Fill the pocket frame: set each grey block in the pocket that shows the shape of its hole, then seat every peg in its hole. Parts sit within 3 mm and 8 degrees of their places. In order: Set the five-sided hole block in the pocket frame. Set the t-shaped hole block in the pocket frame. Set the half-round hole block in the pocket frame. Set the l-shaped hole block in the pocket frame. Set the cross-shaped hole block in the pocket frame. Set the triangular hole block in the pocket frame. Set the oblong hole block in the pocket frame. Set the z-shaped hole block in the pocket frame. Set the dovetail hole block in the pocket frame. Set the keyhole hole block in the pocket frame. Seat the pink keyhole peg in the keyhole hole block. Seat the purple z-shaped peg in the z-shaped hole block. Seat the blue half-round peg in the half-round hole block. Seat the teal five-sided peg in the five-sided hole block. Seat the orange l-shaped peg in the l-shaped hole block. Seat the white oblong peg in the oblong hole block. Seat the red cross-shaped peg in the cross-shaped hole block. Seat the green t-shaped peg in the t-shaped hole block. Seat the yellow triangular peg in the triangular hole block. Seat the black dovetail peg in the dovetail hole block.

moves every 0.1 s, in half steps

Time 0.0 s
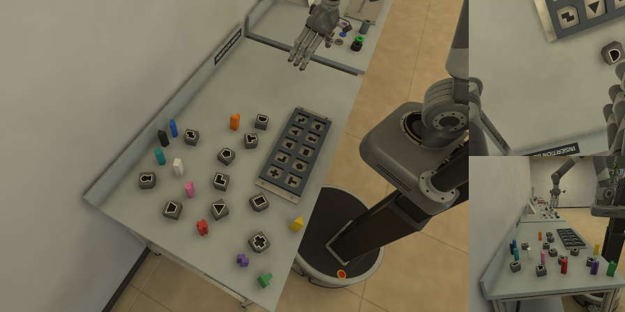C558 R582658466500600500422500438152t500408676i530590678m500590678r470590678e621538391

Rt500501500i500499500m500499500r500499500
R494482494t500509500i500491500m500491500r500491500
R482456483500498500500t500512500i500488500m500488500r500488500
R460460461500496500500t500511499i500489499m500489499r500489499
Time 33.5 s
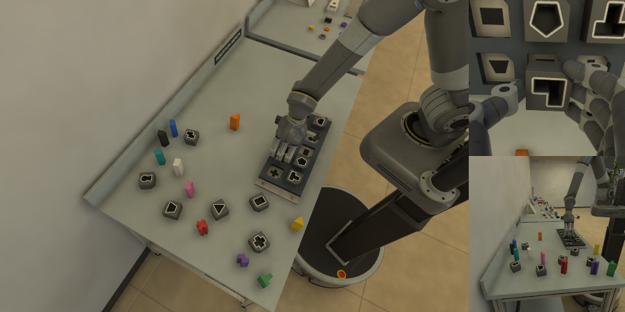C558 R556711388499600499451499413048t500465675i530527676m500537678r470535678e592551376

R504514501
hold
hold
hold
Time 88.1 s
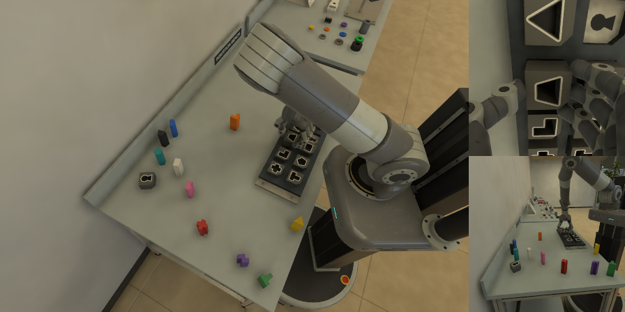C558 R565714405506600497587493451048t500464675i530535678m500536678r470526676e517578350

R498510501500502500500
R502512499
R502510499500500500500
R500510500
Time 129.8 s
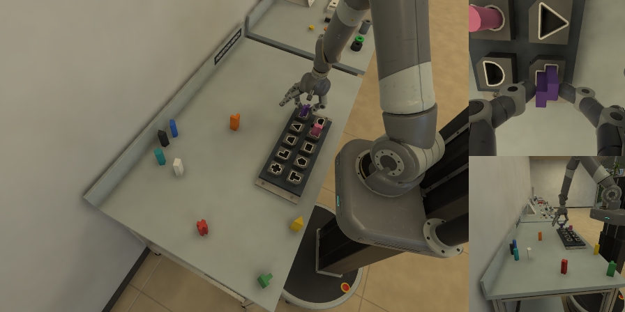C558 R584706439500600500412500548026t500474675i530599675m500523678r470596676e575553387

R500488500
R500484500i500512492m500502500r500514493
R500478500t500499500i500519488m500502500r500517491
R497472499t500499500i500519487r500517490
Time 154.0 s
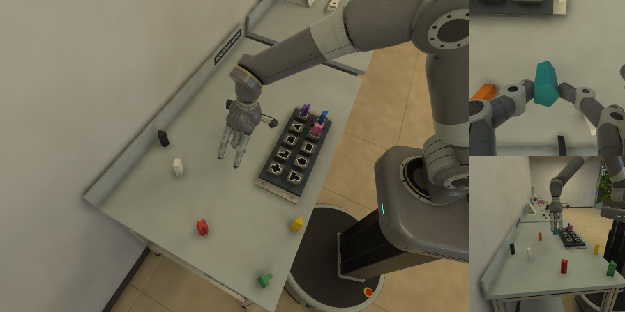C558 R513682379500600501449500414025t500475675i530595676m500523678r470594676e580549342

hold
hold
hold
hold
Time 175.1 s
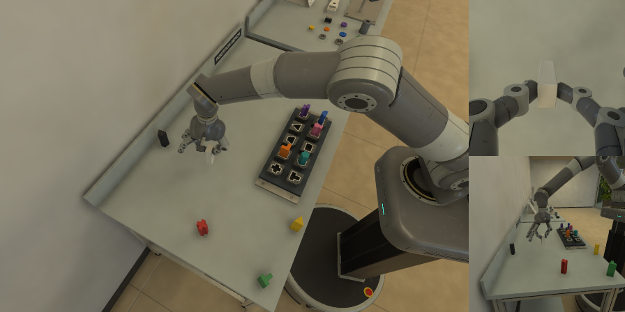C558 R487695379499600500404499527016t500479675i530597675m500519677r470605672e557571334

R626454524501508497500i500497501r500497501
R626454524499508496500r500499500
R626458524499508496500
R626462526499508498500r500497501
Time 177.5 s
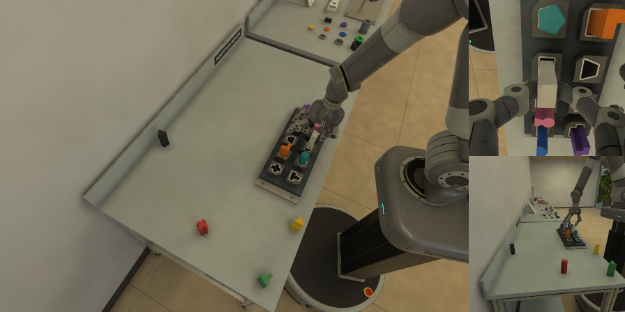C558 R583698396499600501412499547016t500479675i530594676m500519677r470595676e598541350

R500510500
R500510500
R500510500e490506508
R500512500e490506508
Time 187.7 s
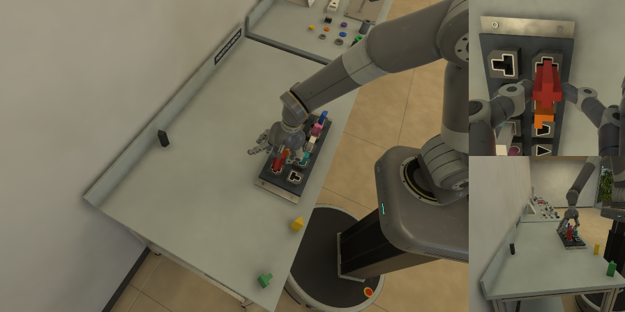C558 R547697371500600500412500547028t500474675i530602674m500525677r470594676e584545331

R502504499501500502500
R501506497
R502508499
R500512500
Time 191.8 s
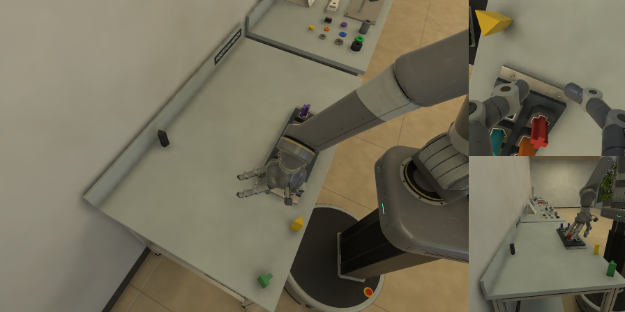C558 R541696334499600500400499508042t500466676i530621661m500532678r470625657e590542318

R478502383500462500500i500503497
R480506380500462500500i500505496e500510448
R480510382498464501500i500503497
R480512382498464501500
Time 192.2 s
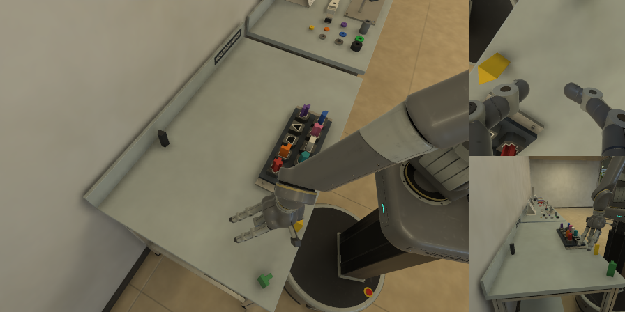C558 R536698307499600501402500479042t500466676i530622660m500532678r470625657e590544307

R479514385500462500500i500504496
R481514384499464498500i500503497
R481514392498466501500
R485512408498470501500
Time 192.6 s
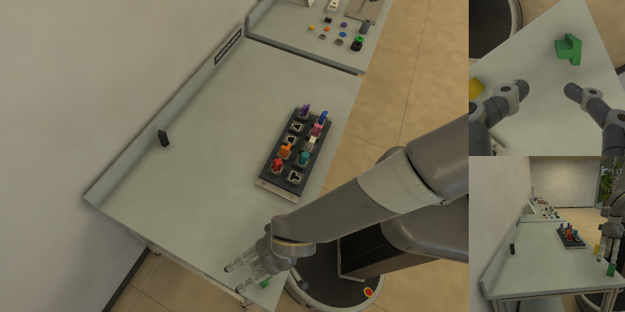C558 R532701283500600501411500454042t500466676i530620661m500532678r470625657e587549296

R490508436498480501500i500503497
R493504460498488501500
R496500482i500503497
Ri500503497
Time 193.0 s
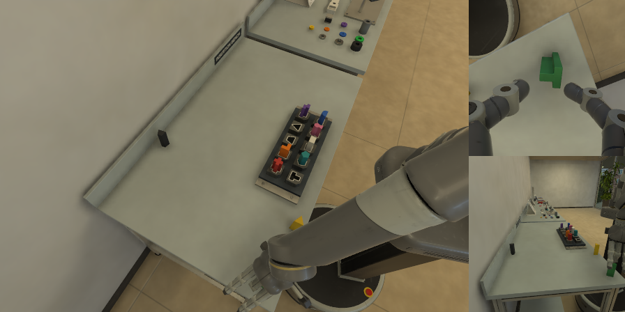C558 R531701275500600501415500447042t500466676i530619662m500532678r470625657e586552292

Ri500503497
Ri500503497
R500502500i500503497
R499514496
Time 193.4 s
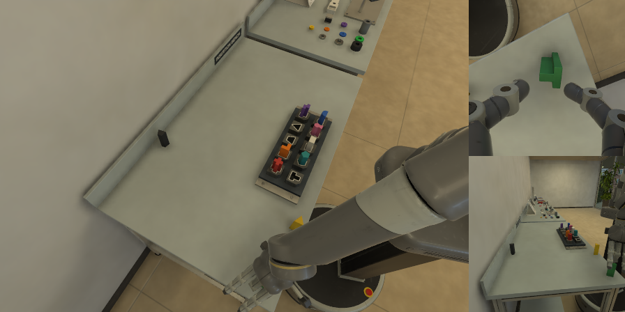C558 R531702275500600500415500447042t500466676i530616664m500532678r470625657e585552292

R496526493i500505496
R496536493
R499538496500502500500
R500532500i500505496
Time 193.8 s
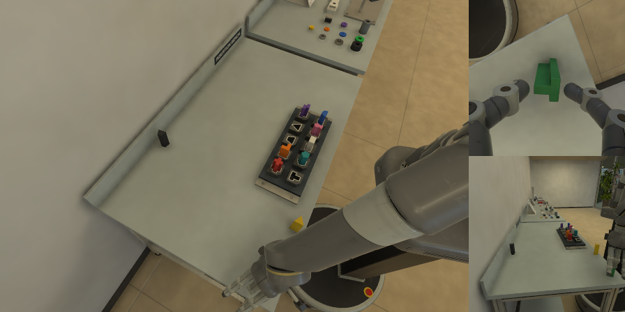C558 R530710274500600500415500448042t500466676i530621661m500532678r470625657e581557289

R500522500i500505496
R500510500
hold
hold
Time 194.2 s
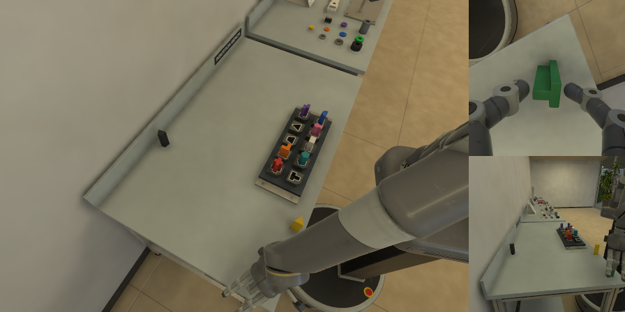C558 R530712273500600500415500448042t500466676i530624657m500532678r470625657e579558288

Rt500508500m500492500
Rt500512500m500488500
Rt500502500m500499500
Rt500505499i500498502m500493498r500499501
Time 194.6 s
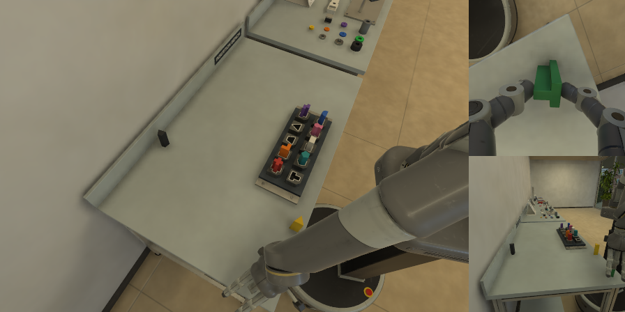C558 R530712273500600500415500448031t500472676i530625657m500526678r470625657e579558289

Rt500508497i500494505m500486495r500495504
Rt500515495i500493506m500477492r500491507
R502476508500502500500i500493506r500492507e516484503
R505434522500506500500t500515495i500492506r500492506e542458520
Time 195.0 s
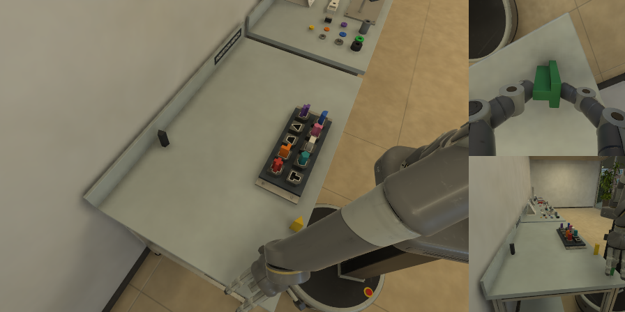C558 R530708275500600500414500449026t500474675i530618663m500523677r470617664e581557289

R513408546500516500500i500492506r500492506e560440541
R523406577500528500500i500492506r500492506e566438554
R527432596499534498500i500492505r500492505
R528470604499538498500
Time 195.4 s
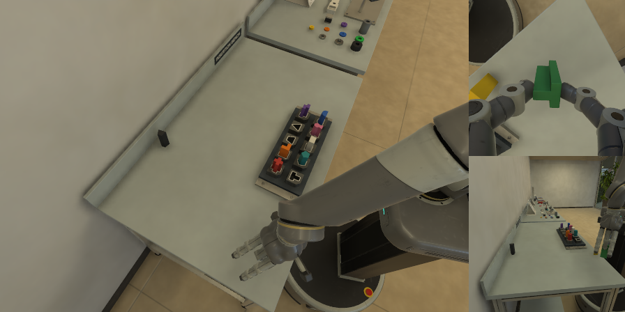C558 R535691292499600499405499468026t500474675i530608670m500523677r470607671e594544300

R532494610501538497500i500497502r500497502
R535500613501538497500i500495502r500496502
R537500614502538499500
R541500613502538499500
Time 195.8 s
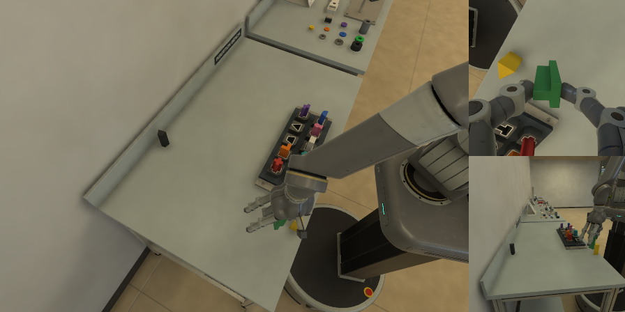C558 R543691317500600499400500497026t500474675i530601673m500523677r470602673e597540310

R543500612502536499500i500495503r500497501
R548500615502538499500i500493503r500496502
R550500614502538499500
R553502611502536499500i500497501r500496502e506496532
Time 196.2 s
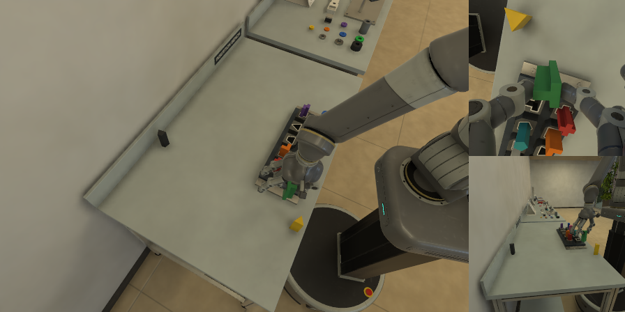C558 R554691342500600499403500526026t500474675i530595676m500523677r470598675e600537320

R553502603502534499500
R549500591502532499500
R539512574501526497500
R524534549501518497500
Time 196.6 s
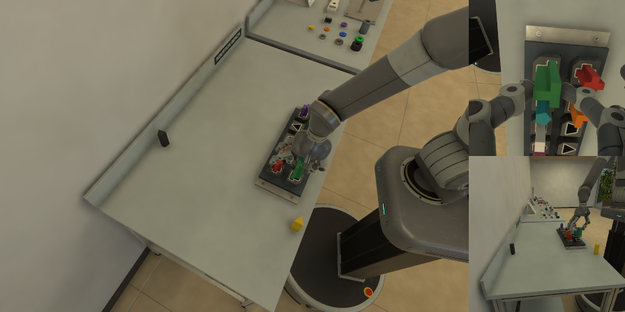C558 R564693360500600499411500546026t500474675i530595676m500523677r470596676e600537327

R512536523502510499500
R504518507
hold
R502500499
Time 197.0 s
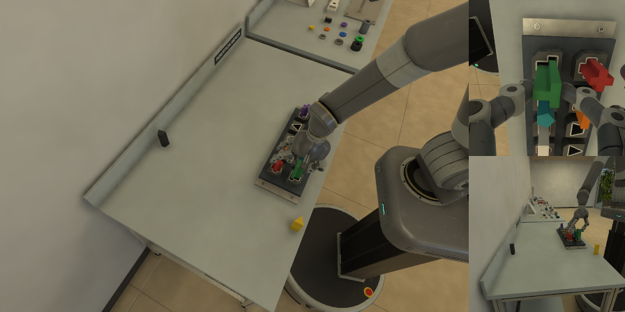C558 R565697362500600500413500549026t500474675i530595676m500523677r470596676e595539330

hold
hold
R500500500500498500500
R499504498501496502500
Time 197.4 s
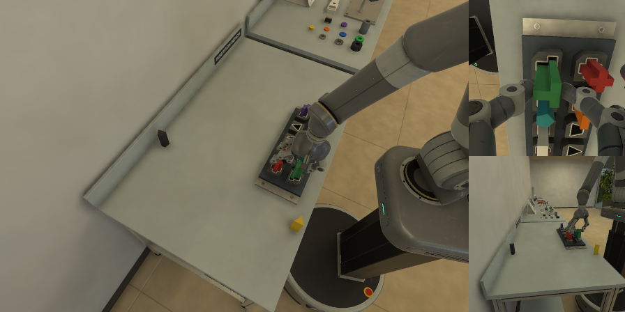C558 R565697362500600500412500548026t500474675i530595676m500523677r470596676e595540330

R499508496
R499510498
R499510498
R500510500
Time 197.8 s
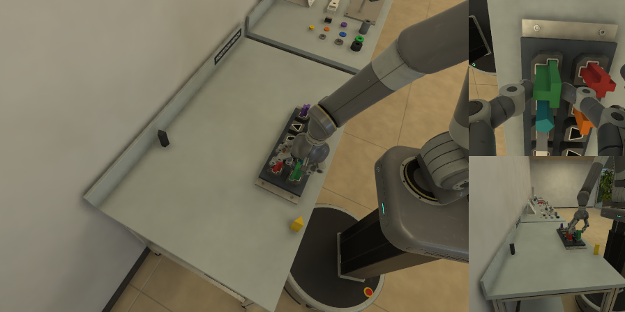C558 R564699361499600500412499547026t500474675i530595676m500523677r470596676e593540331

R501510502
R500512500
R500512500
R500510500
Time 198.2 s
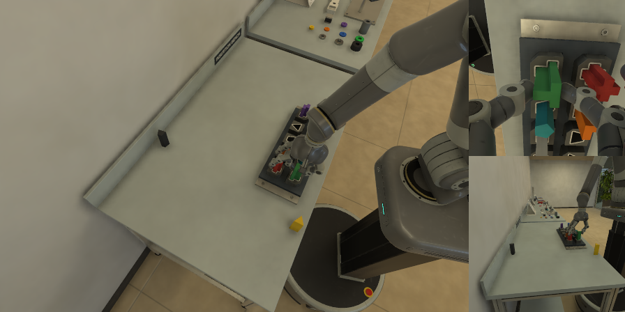C558 R564702362499600500412499547026t500474675i530595676m500523677r470596676e590542332

R500510500
R500510500
R500510500
R500510500
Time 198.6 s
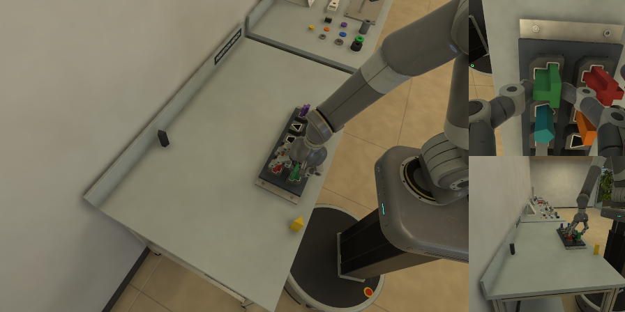C558 R564704362499600500412499547026t500474675i530595676m500523677r470596676e588543334

R500510500499500503500
R500512500
R503510501500500500500
R500506500
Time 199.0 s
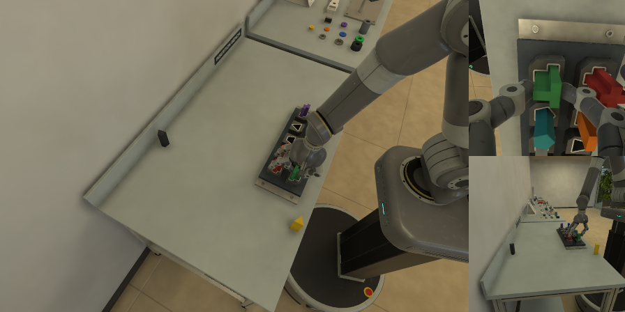C558 R564707362499600500412499547026t500474675i530595676m500523677r470596676e586544337

R500500500
R500500500
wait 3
R500500500
Rt500512496i500499500m500481493r500499500
Rt500506499m500491498
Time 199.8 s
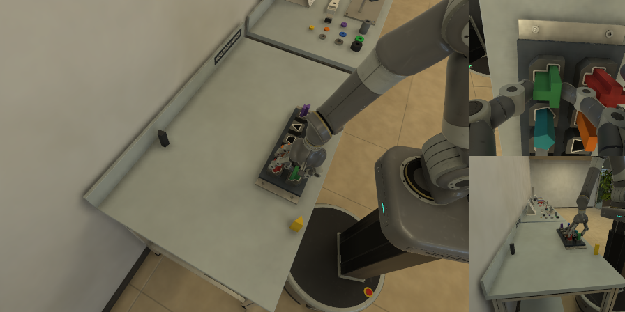C558 R564707362499600500412499547026t500474675i530595676m500523677r470596676e586544336

R500498500t500499500i500501500m500501500r500501500
Rt500498500i500501500m500502500r500501500
R500498500t500497500m500503500
R500496500t500496500m500503500
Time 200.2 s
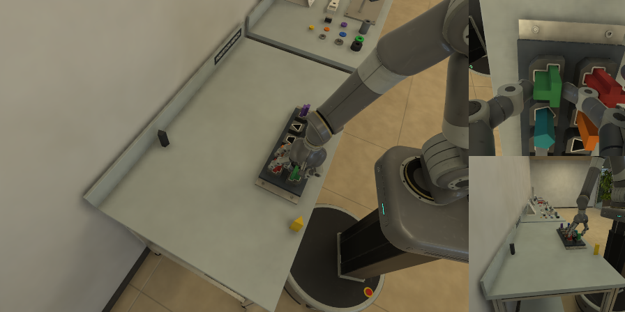C558 R564706361499600500412499547032t500471676i530596676m500526678r470597676e587544336

R500494500t500495500i500511494m500504500r500510494
R500492500i500517491r500516490
R500488500i500517490m500503500r500520487
R500480500i500516489r500518488
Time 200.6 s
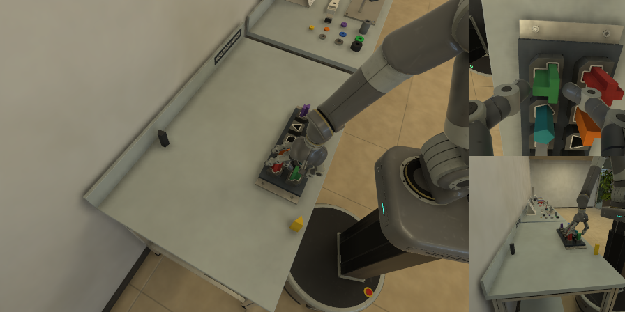C558 R564704362499600500412499547040t500467676i530612667m500530678r470613666e589543335

R500472500i500512490r500513490
R492454490500496500500i500510492r500508494
R484436476499490498500i500507495r500503497
R470450447499480498500r500505496
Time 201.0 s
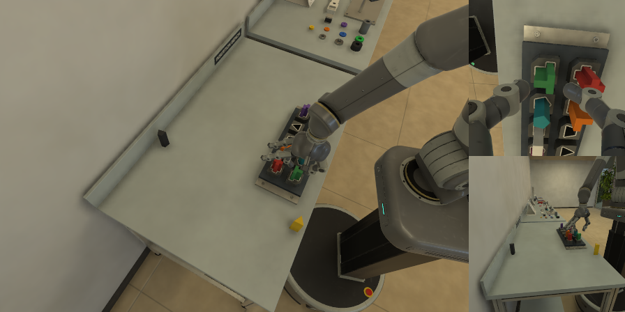C558 R562693358498600500409499542041t500467676i530625657m500531678r470622660e598538328

R454480416501468497500
R451502396501462497500r500503497
R459508383499460498500i500501499
R478514387500460500500
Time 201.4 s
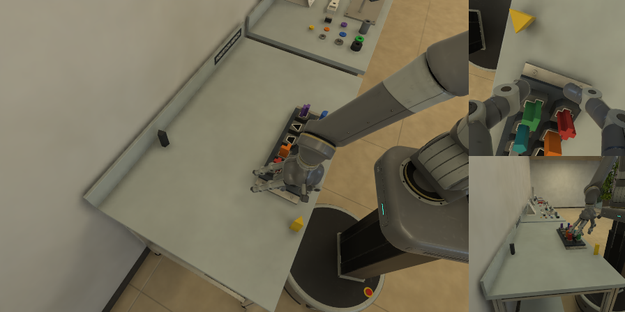C558 R553693334500600501401500515041t500467676i530623658m500531678r470625657e599538319

R492520399498464501500
R498520425498474501500
R500514454498484501500i500502498
R501506477498492501500
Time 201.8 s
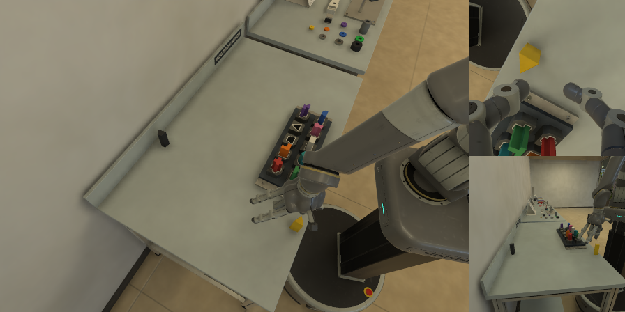C558 R552697320500600501400500497041t500467676i530623658m500531678r470625657e597540313

hold
hold
hold
B495500500
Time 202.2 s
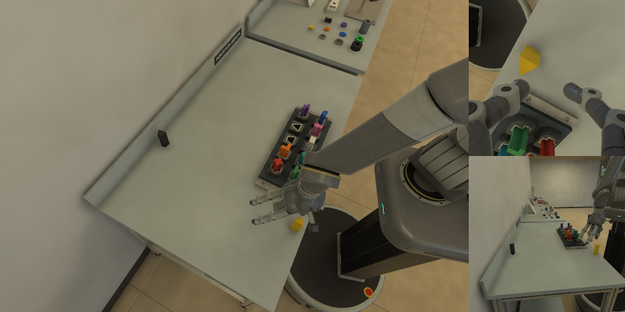C558 R552697320500600500400500497041t500467676i530623659m500531678r470625657e597540313

B484500500
B478500500
R506498500500498500500 B482500500
hold
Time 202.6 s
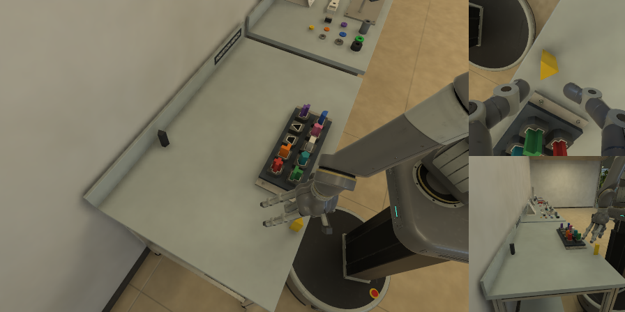C558 R561696318500600500400500496041t500467676i530623659m500531678r470625657e604540311

hold
hold
hold
hold
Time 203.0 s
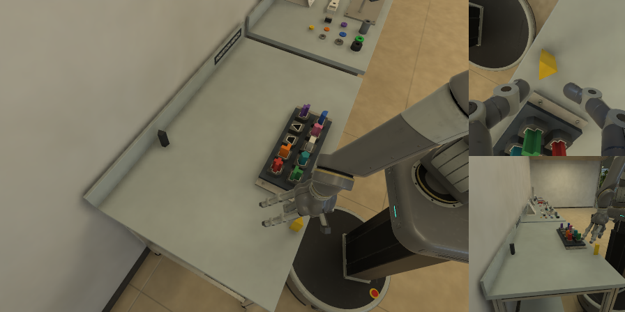C558 R560697318500600500400500496041t500467676i530623659m500531678r470625657e604540311

hold
hold
hold
R501514496
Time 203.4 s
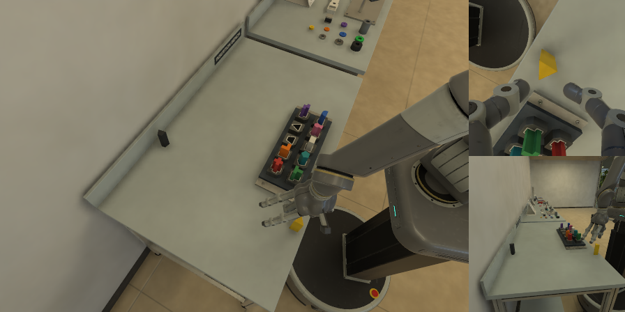C558 R560697318500600500400500496041t500467676i530623659m500531678r470625657e604540311

R498532494500502500500
R498542494
R500544494500502500500
R501542497
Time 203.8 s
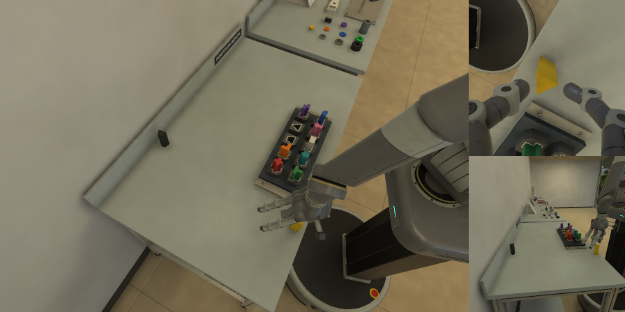C558 R560706317501600500400501497041t500467676i530623659m500531678r470625657e595544310

R500536500
R500526500499500503500
R500516500
R500508500
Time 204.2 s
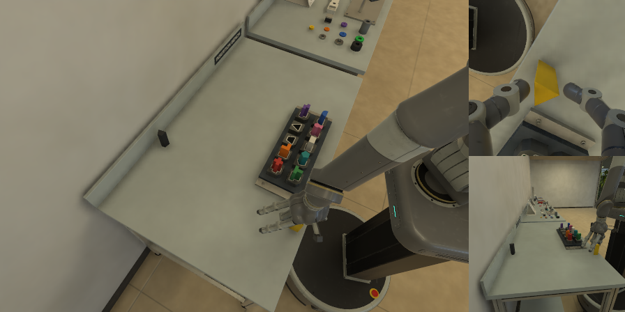C558 R559712317500600500400500497041t500467676i530623659m500531678r470625657e589548311

hold
hold
hold
Rt500504500i500502498m500496500
Rt500512500m500488500
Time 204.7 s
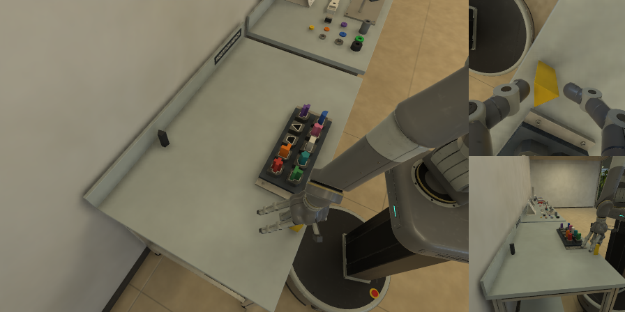C558 R559712317500600500400500497040t500467676i530623659m500530678r470625657e588548311

hold
Rt500502499i500502498m500497499r500499501
Rt500505498i500500499m500491496r500495504
Rt500510496i500497503m500482493r500493506
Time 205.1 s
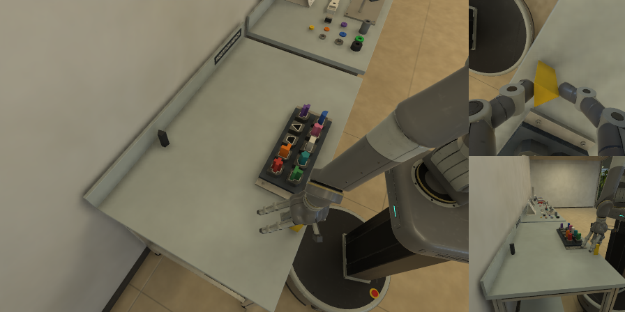C558 R559712317500600500400500497027t500473676i530621660m500524678r470624658e588548311

R500498500t500514495i500493505m500479492r500493506
R500488500i500493505r500492506
R501472504t500514495i500493505r500492506
R503448516500502500500i500492505r500492506
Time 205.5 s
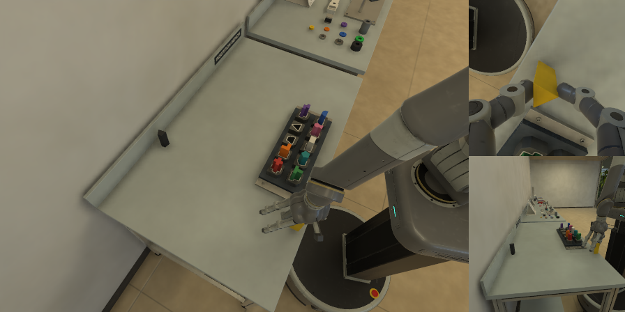C558 R559709317500600500400500497024t500475675i530613667m500522677r470614665e592546311

R505426534500506500500i500492505r500492505
R507414565500510500500i500492505r500492505
R508412596501512497500i500492505r500492505
R510420613501514497500i500493504r500492505
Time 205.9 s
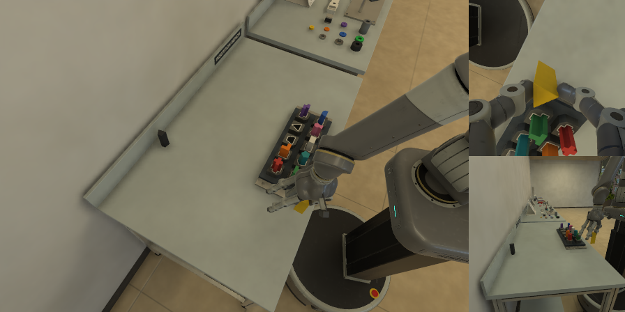C558 R561691330499600500400499504024t500475675i530604672m500522677r470605671e610537318

R511430616501516497500r500492504
R512450618501518497500
R512470618502518499500
R513488618502516499500i500498501r500497501
